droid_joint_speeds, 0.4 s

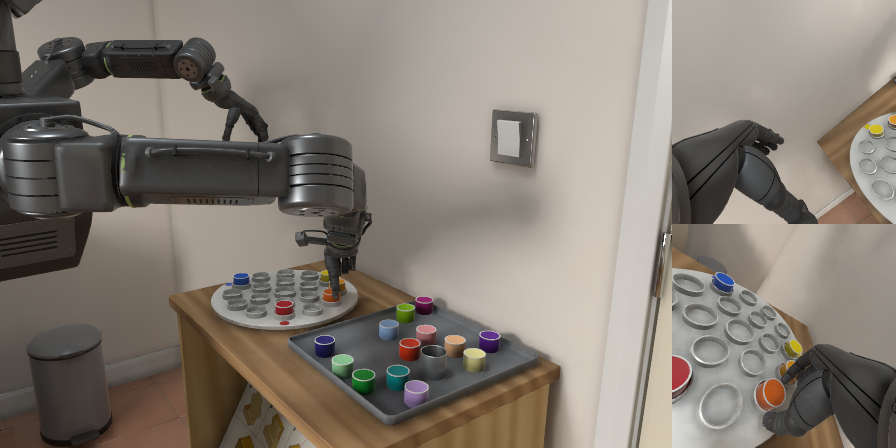R joints 89 32 -113 84 101 -30 -15, 572 -65 47, 0 1 -100, 50 87 1, 25, tips 12 13 104, 12 65 105, 5 37 54, -9 35 48, -18 35 44. L joints 129 54 -115 111 82 -68 59, 536 216 303, 0 0 -100, -100 0 0, 81, tips 13 10 103, 18 -89 104, 3 -90 105, -11 -90 102, -24 -88 86. Torso joints 738. Base. Camera -52 -960 481, 55 79 -27, 82 -58 -1

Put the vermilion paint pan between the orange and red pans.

[0.08, 0.54, 0.00, 0.20, 0.14, -0.10, -0.28, 0.66, 0.000, 0.000, 0.000, 0.000, 0.000, 0.000, 0.000, -0.002, 0.013, 0.000, 0.000, 0.009, 0.000, -0.001, 0.005, -0.01, 0.00, -0.01, 0.00, -0.01, 0.01, 0.01, 0.00, 0.000, 0.000, 0.000, 0.000, 0.000, 0.000, 0.000, 0.000, 0.000, 0.000, 0.000, 0.000, 0.000, 0.000, 0.000, 0.005, 0.000, 0.000, 0.000]
